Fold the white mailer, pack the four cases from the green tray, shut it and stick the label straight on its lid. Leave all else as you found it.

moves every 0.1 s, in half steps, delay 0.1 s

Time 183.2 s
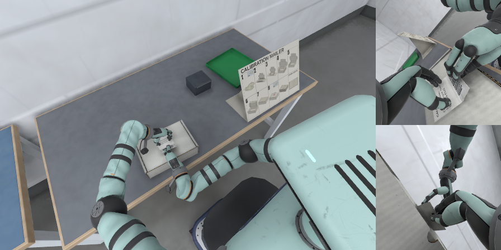C557 R470684337477554581466418545000t512535604i517544605m504543605e554662323 L464684347500600500416500445039t513486604i518435605m504435605e442630265

L502504499
L502512499
L502514499
L503512501
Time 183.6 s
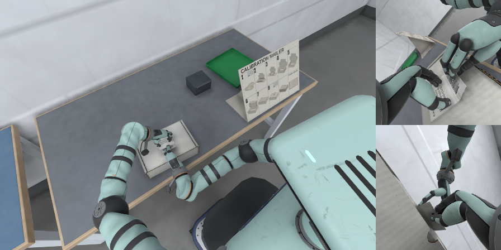C557 R470684337477554581466418545000t512535604i517544605m504543605e554662323 L463686347500600500416500445039t513486604i518435605m504435605e443631265

L503510498
L503510498
Lm499500501
Rt500506498i500497499
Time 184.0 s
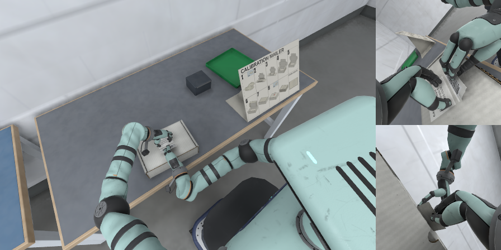C557 R469684337477554581466418545000t513535604i517544605m504543606e554662323 L464687347500600500416500445039t513487604i517435605m504435605e443631265

Rt500502500i500499500m500499500
Rt500499500i500501500m500501500
Rt500499500i500501500m500502500 Li501499501
Rt500498500i500502500m500502500 Lt500498500m500499501
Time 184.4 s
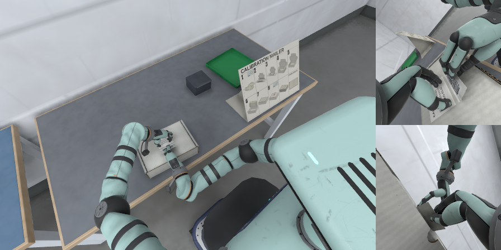C557 R470684337477554581466418545000t513533605i517545605m504544606e554662323 L464687347500600500416500445039t513488604i517436605m503436605e443631265

Rt499498500i500503500m500503500 Lm500498501
Rt499495500i500505500m500507500
Rt499494499
Rt499494500i500504501 Li500498500
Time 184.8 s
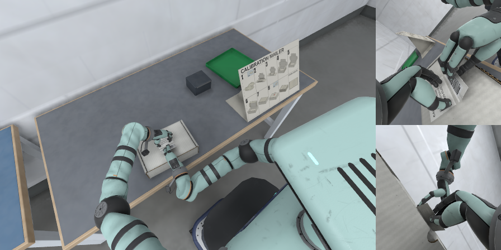C557 R470684336477554581466418545006t513530605i517548605m504549606e554662323 L464687347500600501416501445039t513487604i518435606m504435605e443631265

Rt499495500 Lt499498500
Rt499497500 Lm499498501
R504496495 Lt499497500
R507496492
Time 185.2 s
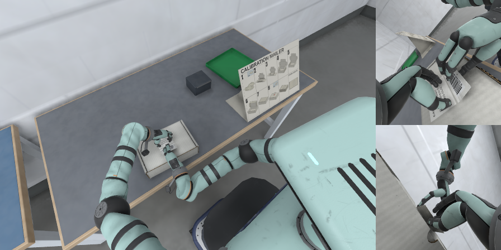C557 R470684336477554581466418545015t513524605i517551606m504552606e553662323 L464687347500600501416501445039t513487604i518435605m503435605e443631265

R508496489t498501499
R508494486t498502499 Lm500497501
R510494485
R509494483t497503499
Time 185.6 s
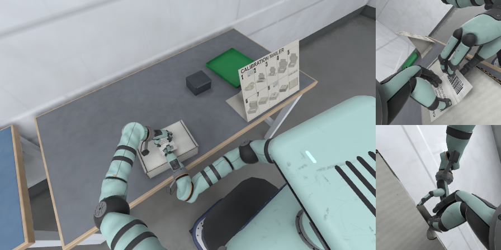C557 R470684335477554581466417545015t514524605i517551606m504552606e554662322 L464687347500600500416501445039t513487604i518435605m503435605e443631265

R512494480 Li500498500m499497502
R512492477t497503499e501502497
R512494480500500500500t500502500e499500498
R508498486t501501501e499500498 L502510499
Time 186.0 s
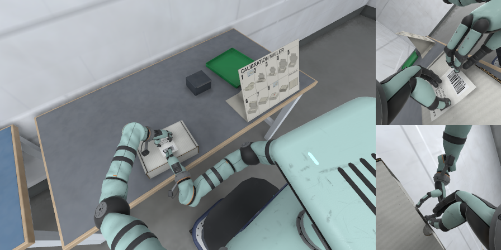C557 R472683331476554581466417545012t511527604i517551606m504552606e555663321 L464686347500600501416501445039t512486604i518434605m503435605e443631265

R508498486t501500501e499500498 Li500501500
R509498488e499500498 Lm500497502
R507498492
Li500501500m501497502
